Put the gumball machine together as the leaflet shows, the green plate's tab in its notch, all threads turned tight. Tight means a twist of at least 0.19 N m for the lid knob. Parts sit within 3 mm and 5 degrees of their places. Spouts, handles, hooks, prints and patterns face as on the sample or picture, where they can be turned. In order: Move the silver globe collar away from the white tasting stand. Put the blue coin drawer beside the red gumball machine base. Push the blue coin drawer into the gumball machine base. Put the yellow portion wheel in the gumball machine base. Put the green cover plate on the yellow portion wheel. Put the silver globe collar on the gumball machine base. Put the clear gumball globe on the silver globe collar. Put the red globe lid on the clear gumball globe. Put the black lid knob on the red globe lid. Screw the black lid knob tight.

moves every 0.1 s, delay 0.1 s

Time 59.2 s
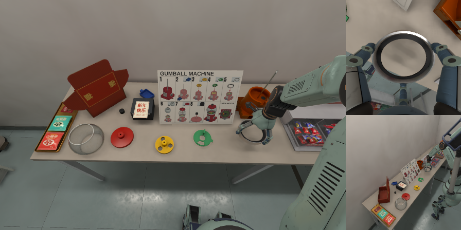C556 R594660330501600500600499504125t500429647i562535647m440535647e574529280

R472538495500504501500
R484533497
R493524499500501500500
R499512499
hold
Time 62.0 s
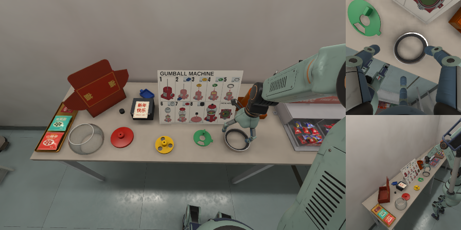C556 R574649328501600500600499497102t500437647i549528647m451528647e563521275

R457470503499503500500t500508500i490494500m510494500
R454473503499503500500t500508500i491495500m504497500
R453476503499503500500t500509500i496498500m504497500
R452477503499503500500t500509500i496498500m504498500
R452479503499503500500t500511500
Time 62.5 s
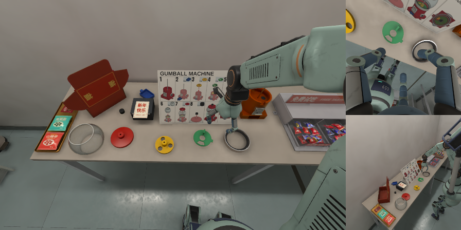C556 R550634330502600499600498492076t500450647i538522647m461522647e552514266

R451479504500503500500t500504499i491495498m508496499
R451479503500502500500t500504500i499499500m501499500
R452480503499502500500t500506499i492496498m508495498
R454482503499502500500t500502500i503502500m498501500
R461486503499502500500i503502500
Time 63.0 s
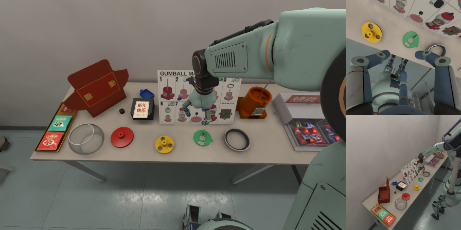C556 R523622332504600498599496488059t500460646i531518646m468518646e544513263

R471489502500502500500
R485494501
hold
R500500500
hold
